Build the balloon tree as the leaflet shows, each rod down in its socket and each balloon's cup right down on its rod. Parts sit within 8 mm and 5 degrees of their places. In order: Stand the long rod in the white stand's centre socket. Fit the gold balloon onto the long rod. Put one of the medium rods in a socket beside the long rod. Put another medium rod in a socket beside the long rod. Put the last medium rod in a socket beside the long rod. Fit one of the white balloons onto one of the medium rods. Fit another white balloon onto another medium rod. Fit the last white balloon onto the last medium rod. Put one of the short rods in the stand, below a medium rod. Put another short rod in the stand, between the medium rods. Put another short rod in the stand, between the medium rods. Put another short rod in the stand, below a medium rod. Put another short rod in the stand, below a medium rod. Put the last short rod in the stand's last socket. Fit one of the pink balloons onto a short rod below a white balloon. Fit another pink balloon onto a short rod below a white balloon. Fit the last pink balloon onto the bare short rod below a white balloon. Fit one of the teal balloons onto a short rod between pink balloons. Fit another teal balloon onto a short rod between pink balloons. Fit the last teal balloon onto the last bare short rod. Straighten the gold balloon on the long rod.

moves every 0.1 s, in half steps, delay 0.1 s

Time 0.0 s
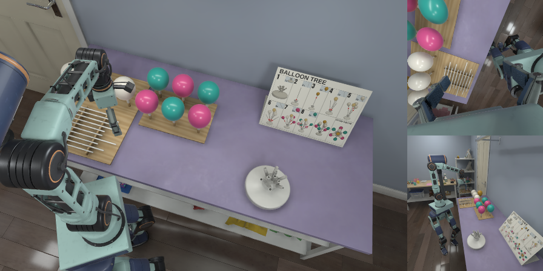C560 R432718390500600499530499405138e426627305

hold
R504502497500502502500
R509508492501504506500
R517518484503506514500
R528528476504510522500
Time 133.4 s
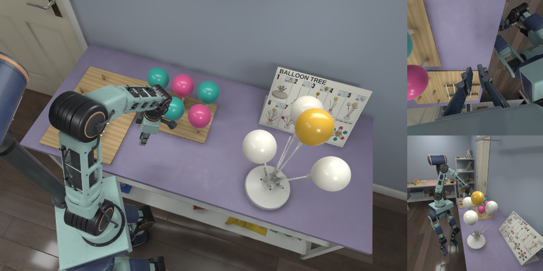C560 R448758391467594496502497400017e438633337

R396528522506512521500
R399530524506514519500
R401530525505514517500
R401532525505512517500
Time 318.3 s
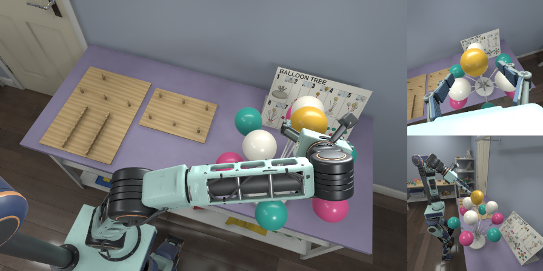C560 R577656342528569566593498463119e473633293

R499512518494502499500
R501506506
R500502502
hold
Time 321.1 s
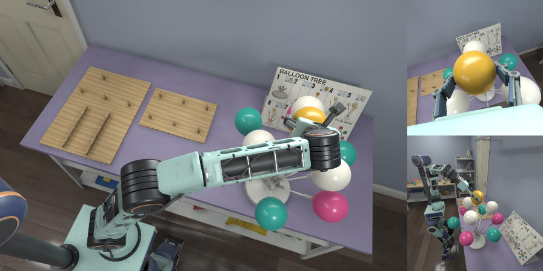C560 R584672357529572563592497461096e477635298

R515502495503504504500
R509500496500504502506
R504500499500502502500
R502500500
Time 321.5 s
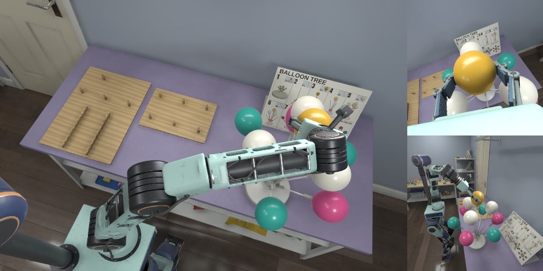C560 R586672356529572563591500458096e480636298

hold
hold
hold
R500500500500500500510
R500500500500500500509
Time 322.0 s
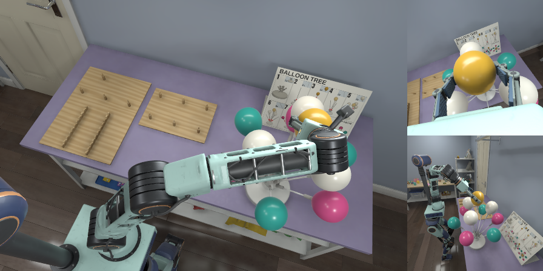C560 R587672356529572563591500458096e481636298

hold
hold
R500500500500500498524
hold
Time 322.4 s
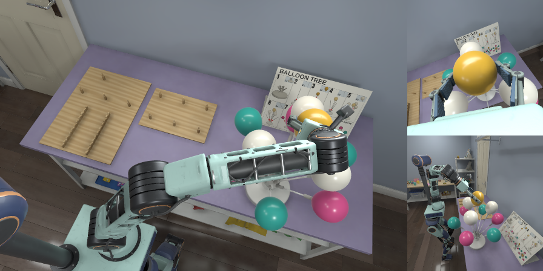C560 R587672356529572563591500458105e481636298

hold
hold
hold
hold
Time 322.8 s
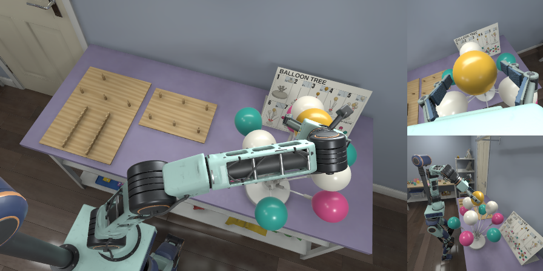C560 R587672356529572563591500458129e480636298

R497496496
R493486487
R489472476
R486464468
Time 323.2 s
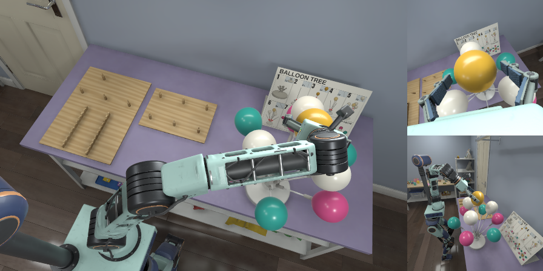C560 R586670354529572563591500458129e479636297

R483460465
R482458461
R477458445500500502509
R473462426
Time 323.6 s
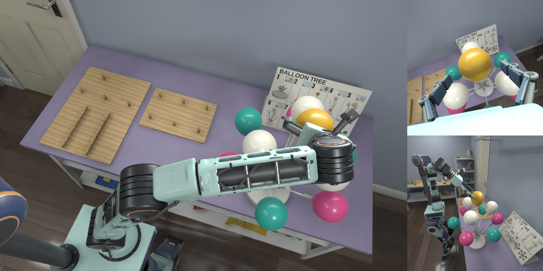C560 R582661345529572563591500458129e477635295

R472472416500500500500
R473482422
R480490441
R489494463
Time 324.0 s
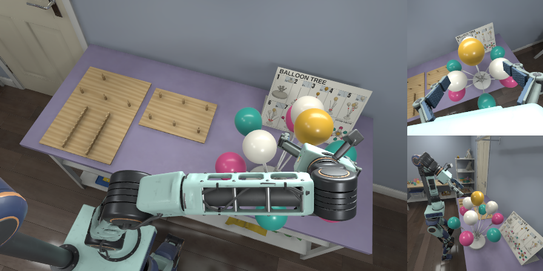C560 R576656328530572563591500458138e472632291

R496498480
hold
hold
R500500500
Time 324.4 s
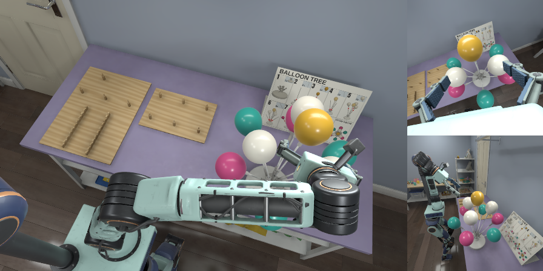C560 R575655324529572563591500458138e471632290

hold
hold
hold
hold
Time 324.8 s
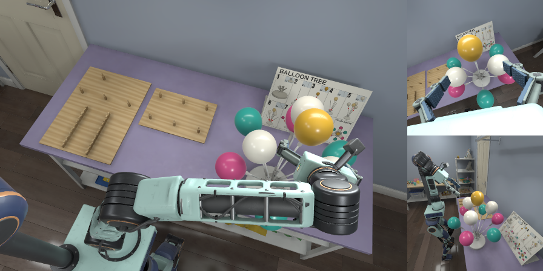C560 R575655324529572563591500458138e471632290

hold
hold
hold
hold
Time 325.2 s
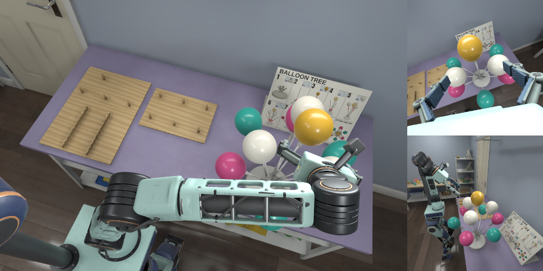C560 R575655324529572563591500458138e471632290

done
